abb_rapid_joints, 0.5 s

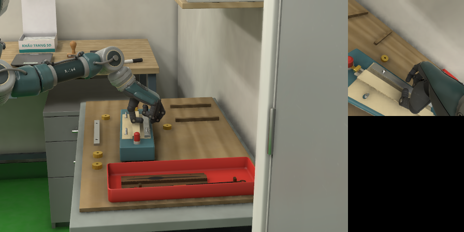R joints 11 43 -27 108 22 -64 37, 508 -218 60, 0 1 -100, 100 -1 0, 8, tips 17 31 105, 18 63 108, 7 45 63, -10 43 56, -22 42 51. Torso joints 792. Base. Camera 414 -1785 623, 10 94 -32, 99 -11 0
MoveAbsJ [10.5,42.7,-27.4,107.7,21.7,-63.9,37.0], vmax, fine, tool0;
g_MoveTo 8.4;
Set_thumb [16.8,30.6,104.8];
Set_index [17.9,63.3,108.1];
Set_middle [6.5,44.6,63.0];
Set_ring [-10.3,43.2,56.1];
Set_little [-22.0,41.7,50.9];
Set_torso [792.5];
Set_base [0.0,0.0,0.0];

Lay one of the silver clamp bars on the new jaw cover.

MoveAbsJ [10.7,46.0,-27.7,110.0,27.1,-62.2,32.2], vmax, fine, tool0;
g_MoveTo 15.3;
Set_thumb [17.8,22.9,107.8];
Set_index [17.4,65.4,108.1];
Set_middle [6.6,44.2,65.0];
Set_ring [-10.4,42.3,57.6];
Set_little [-21.8,41.1,52.4];
